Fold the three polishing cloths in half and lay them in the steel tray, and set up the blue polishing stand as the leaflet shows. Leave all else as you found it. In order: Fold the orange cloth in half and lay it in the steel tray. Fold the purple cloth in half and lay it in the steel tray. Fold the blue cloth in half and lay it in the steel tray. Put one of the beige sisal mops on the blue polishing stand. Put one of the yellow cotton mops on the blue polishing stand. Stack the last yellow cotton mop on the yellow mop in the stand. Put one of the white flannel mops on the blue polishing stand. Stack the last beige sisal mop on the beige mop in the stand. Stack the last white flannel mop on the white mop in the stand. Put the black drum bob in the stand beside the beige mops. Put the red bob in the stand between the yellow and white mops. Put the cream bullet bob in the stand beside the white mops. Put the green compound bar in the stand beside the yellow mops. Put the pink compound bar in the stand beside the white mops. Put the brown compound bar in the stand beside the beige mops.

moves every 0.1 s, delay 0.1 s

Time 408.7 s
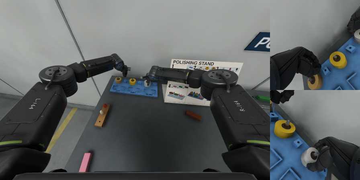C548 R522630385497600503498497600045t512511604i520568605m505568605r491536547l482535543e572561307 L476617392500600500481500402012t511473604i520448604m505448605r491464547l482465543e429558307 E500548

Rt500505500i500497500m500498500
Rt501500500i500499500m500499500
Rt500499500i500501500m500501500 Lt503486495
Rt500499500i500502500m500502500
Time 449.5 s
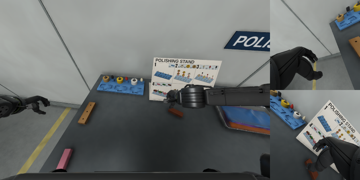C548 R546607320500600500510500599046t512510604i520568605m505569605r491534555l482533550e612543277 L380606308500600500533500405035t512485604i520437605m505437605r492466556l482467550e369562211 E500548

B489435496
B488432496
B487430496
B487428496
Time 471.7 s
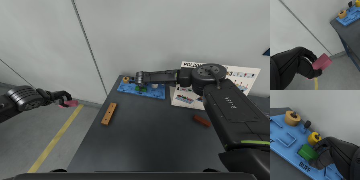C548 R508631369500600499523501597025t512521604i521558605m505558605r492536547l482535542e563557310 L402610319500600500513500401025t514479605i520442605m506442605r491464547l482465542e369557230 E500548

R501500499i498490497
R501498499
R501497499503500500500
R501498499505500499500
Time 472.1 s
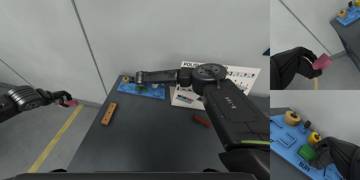C548 R508631369500600498523501597025t512521604i520558605m505558605r492536547l482535542e563557310 L402610319500600500513500401025t514479605i520442605m506442605r491464547l482465542e369557230 E500548

R501498498505500499500
R502500498
R502501498
R502502499
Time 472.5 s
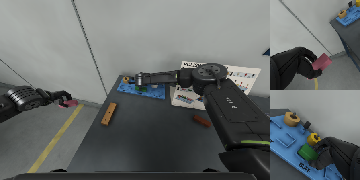C548 R508631369501600503523497597025t513520604i520558605m505558605r492536547l482535542e563557309 L402610319500600500513500401025t514479605i520442605m506442605r491464547l482465542e369557229 E500548

R501502499
R501502499 Lt500482495i499510497
hold
R501500499
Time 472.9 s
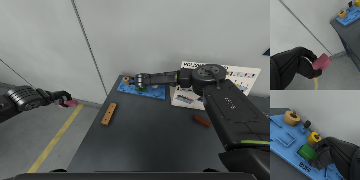C548 R508632369501600503523497597025t513520604i520558605m505558605r492536547l482535542e563557309 L402610319500600500513500401025t513479605i520442605m506442605r491464547l482465542e369557229 E500548

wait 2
Rt501509498i500495499m500496499
Rt501500500i500500501m500499500
Rt500499500i500501500m500501500
Rt500499500i500502500m500502500
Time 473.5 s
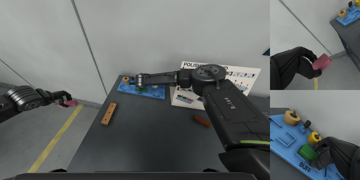C548 R508632369501600503523497597026t513519604i520558606m505558606r492536547l482535542e563558309 L402610319500600500513500401025t513480605i520442604m506442605r491464547l482465542e369557229 E500548

Rt500499500m500502500
Rt500498500i500503500m500503500
Rt500494500i500506500m500507500r500499503l500499503
R501500499
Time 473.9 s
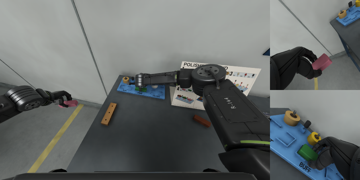C548 R508632369501600503523497597032t513517604i520561606m505562606r492536547l482535542e563558309 L402610319500600500513500401025t513480605i520442604m506442605r491464547l482465542e369557229 E500548

Rr500498506l501498505
Rl500499503
Rr500500503
Rr500500502l500500501
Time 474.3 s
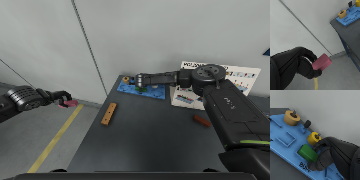C548 R508632369501600503523497597042t513512604i520566606m505567606r492534553l482533547e563558309 L402610319500600500513500401025t513480605i520442604m506442605r491464547l482465542e369557229 E500548

Rr500500502l501500502
Rl501500502
Lt502482495m499509496
Rl500500501
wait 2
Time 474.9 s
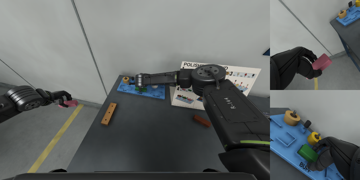C548 R508632369501600503523497597042t513512604i520566606m505567606r492534555l482533550e563558309 L402610319500600500513500401025t513480605i520442604m505442605r491464547l482465542e369557229 E500548

R501495499 L512498502500501500500
R501490499 L524498505500502500500
R501483499e501488501 L539497509500504500500
R502479499 L550497511500505500500
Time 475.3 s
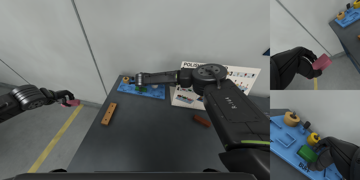C548 R508630369501600503523497597042t513512604i520566606m505567606r492534555l482533550e564557310 L406610321500600500511500401025t513480605i520442604m505442604r491464547l482465542e369557232 E500548

R502475498 L557497513500506500500
R503474496 L559497513501506500500
R506474493 L559497514501506500500
R510478489 L559496513501506500500e519490557
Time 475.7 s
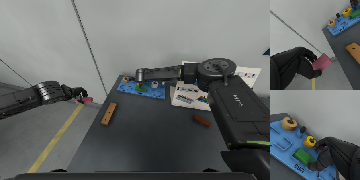C548 R509622368501600503523496597042t513512604i520566606m505567606r492534555l482533550e565552309 L425609325500600500505500400025t513480605i520442604m505442604r491464547l482465542e370554248 E500548

R514482484 L559497513500506500500
R519487479499502500500 L559496513500506500500
R526491472499503500500e528488490 L559497513500505499500
R533494465499504500500e531483487 L559497513501505499500
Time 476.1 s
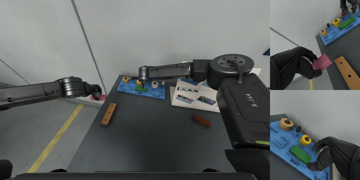C548 R514616363501600503524497597042t513512604i520566606m505567606r492534555l482533550e571547307 L445608331499600500498500400025t513480605i520442604m505442604r491464547l482465542e378551268 E500548

R537495459499504500500e535478483 L559497513501505499500
R540495455498504500500e537481480 L558497512501505500500
R541495454498504500500e540488477 L558497512500505500500
R542495454498505501500e541492474 L558497513500505500500
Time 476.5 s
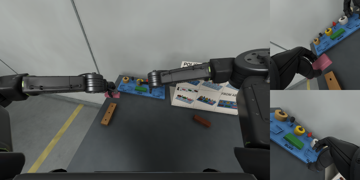C548 R526614349501600503528497596042t513512604i520566606m505567606r492534555l482533550e583541302 L465608336500600500492500400025t513480605i520442604m505442604r491464547l482465542e390550285 E500548

R541496455498505501500e541495472 L557498513500505500500e547492533
R542496455498505500500 L555498513501505500500e550488530
R544497458498505500500 L553499513501505500500e548489525
R546498461498506500500 L552500513m500508498e548497522
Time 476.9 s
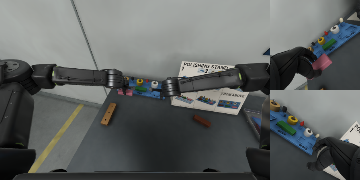C548 R540613334500600502533499594042t513512604i520566606m505567606r492534555l482533550e597539292 L484607341499600499486499401025t513480605i520442604m505442604r491464547l482465542e406547298 E500548

R550501466498507500500 L550502514500503500500e548503519
R552502471499508499500 L548504516e548505516
R554504474499509499500 L546506517500502500500e547507513
R555504476499509499500 L544506516500501500500e546508510
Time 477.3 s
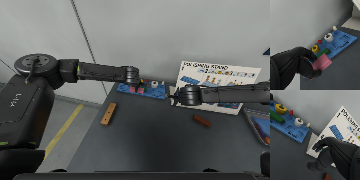C548 R557613324499600501541500591042t513512604i520566606m505567606r492534555l482533550e612541277 L502609346499600499483499402025t513480605i520442604m505442605r491464547l482465542e423547306 E500548

R555504476499509500500e532529435 L542506516500501500500e546510507
R554504477500509500500e526535431 L541506516500501500500e544509505
R554504476500509500500 L540506515500501500500
R554504477500509499500 L539506516500501500500
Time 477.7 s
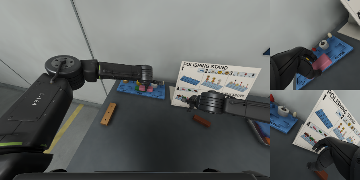C548 R576614316499600500551500586042t513512604i520566606m505567606r492534555l482533550e624550255 L517611352498600498481497402025t513480605i520442604m505442605r491464547l482465542e439550309 E500548

R554507477500509499500e505520439 L540511517500501500500e547526498
R550510479500509499500 L542517518500501500500e551538493
R539517483 L536526516e546544489
R526520489 L527531513e540540487
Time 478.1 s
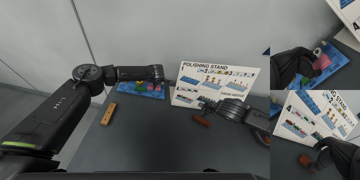C548 R595617309499600500559501581042t513512604i520566606m505567606r492534555l482533550e627559232 L532616359497600496480496402025t513480605i520442604m505442605r491464547l482465542e456557309 E500548

R513521494500501499500e500497496 L517531509
R506517497 L510526507
R502511498 L504517504e514517492
R500506499 L500509502e507514495
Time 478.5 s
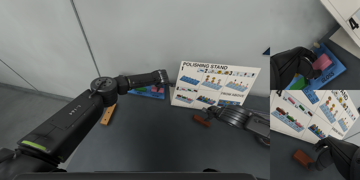C548 R600624307500600500560500580042t513512604i520566606m505567606r492534555l482533550e626559227 L538626362497600496480496402025t513480605i520442604m505442605r491464547l482465542e467568304 E500548

R500505498 L498505500
R499505499 L498505499
R499504499 L498504499
L498503499
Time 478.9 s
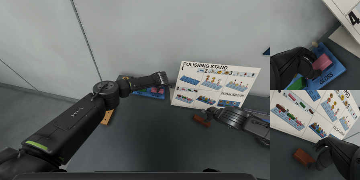C548 R600626307500600500561500580042t513512604i520566606m505567606r492534555l482533550e626559228 L539628362497600497480497402025t513480605i520442604m505442605r491464547l482465542e469572303 E500548

R499501499
hold
hold
L499499499
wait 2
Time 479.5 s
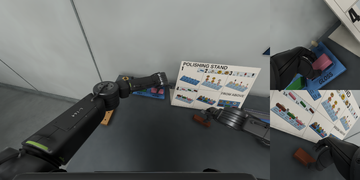C548 R600627307500600500561500580042t513512604i520566606m505567606r492534555l482533550e626559228 L538629362497600497480497402025t513480605i520442604m505442605r491464547l482465542e469572303 E500548

hold
hold
R498499499 L498499498
R497499499 L497499498
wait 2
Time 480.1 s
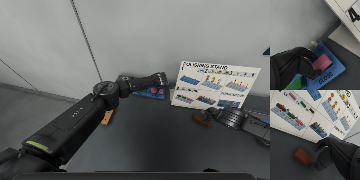C548 R600627307500600500561500580042t513512604i520566606m505567606r492534555l482533550e626559228 L538629362497600497480497402025t513480605i520442604m505442605r491464547l482465542e469572303 E500548

L498498499
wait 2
R499501499
R498504499 L498499499500500501500
R498507499 L498500499
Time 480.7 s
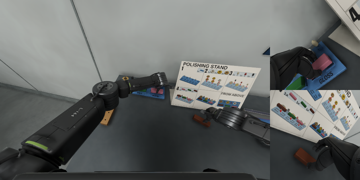C548 R600628307500600500561500580042t513512604i520566606m505567606r492534555l482533550e626559229 L538629362497600497480497402025t513480605i520442604m505442605r491464547l482465542e468572303 E500548

R499510499
R499511499 L499500499500501501500
R499512499
R499512499
